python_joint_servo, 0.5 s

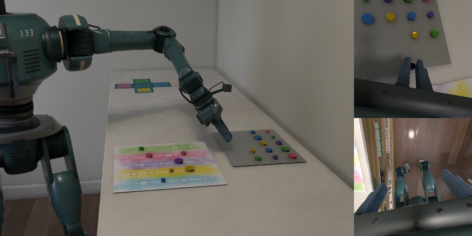R joints 113 28 -85 112 -65 96 -94, 347 -61 281, 0 0 -100, 0 -100 0, 110. L joints 97 98 -116 107 -133 59 78, 387 597 55, 37 45 -82, 77 -63 0, 12. Torso joints 418. Base. Camera 1334 -53 510, -85 42 -33, 45 90 0
right.servo_j([1.980, 0.485, -1.488, 1.949, -1.130, 1.682, -1.637])
right.gripper.move(0.110)
left.servo_j([1.694, 1.702, -2.033, 1.871, -2.328, 1.028, 1.353])
left.gripper.move(0.012)
torso.move(0.418)
base.move(0.000, 0.000, 0.000)

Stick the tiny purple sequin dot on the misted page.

left.servo_j([1.618, 1.533, -2.026, 2.115, -2.444, 1.275, 1.761])
left.gripper.move(0.008)
